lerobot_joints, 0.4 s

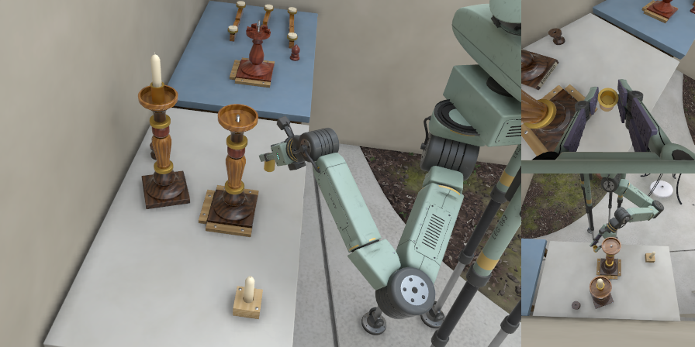R joints -59 68 76 139 98 69 -7, 596 -207 142, 23 -70 -67, -94 -35 5, 31. Torso joints 603. Camera 893 771 978, -20 -72 -66, -98 21 7
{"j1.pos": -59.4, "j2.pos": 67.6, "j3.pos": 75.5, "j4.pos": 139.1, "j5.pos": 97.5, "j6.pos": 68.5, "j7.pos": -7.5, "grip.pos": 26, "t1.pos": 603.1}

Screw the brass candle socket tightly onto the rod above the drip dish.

{"j1.pos": -48.0, "j2.pos": 80.6, "j3.pos": 62.7, "j4.pos": 137.8, "j5.pos": 101.5, "j6.pos": 74.1, "j7.pos": -36.2, "grip.pos": 18, "t1.pos": 603.1}
